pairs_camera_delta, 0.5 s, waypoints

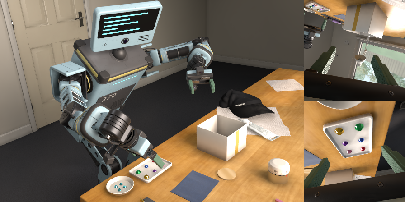R -16 188 987, 42 58 70, -74 -22 63, 110. L 214 -47 1250, 1 62 -79, 100 -5 -3, 75. Camera 607, -6 -92 -38

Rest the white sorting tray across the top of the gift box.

R: position x=+10 y=+32 z=+22 rotation rx=+0.0 ry=+0.7 rz=+0.4 | L: position x=+0 y=+0 z=+0
